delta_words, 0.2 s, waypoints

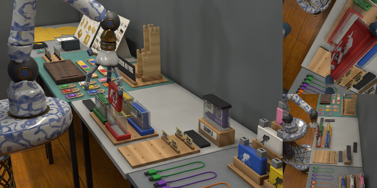R -161 560 1586, -14 99 -2, 91 13 39, 134, tips 0 -73 148, 65 37 148, -66 37 147. Base. Camera 780, -1 35 94, 100 4 0

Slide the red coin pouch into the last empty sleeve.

R right 0 close 3t500500500i498499501m502500501 B500500500
